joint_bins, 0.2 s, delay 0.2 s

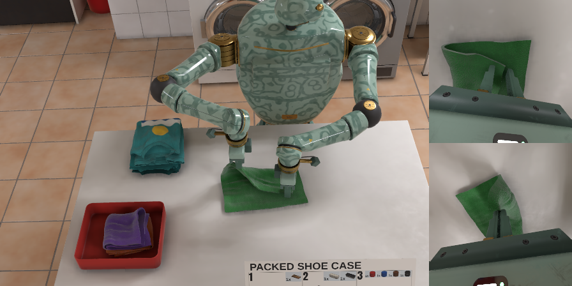R joints 113 41 -94 101 -116 113 115, 513 -190 116, -9 1 -100, -100 5 9, 3. L joints 94 2 -86 70 116 -110 6, 550 -31 19, -3 -1 -100, 99 -11 -3, 25. Torso joints 208. Base. Camera 1751 -129 1455, -70 -8 -71, -3 100 -8

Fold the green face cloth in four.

128 128 128 128 128 128 128 0 128 128 128 129 128 128 129 44 128 128 128 128
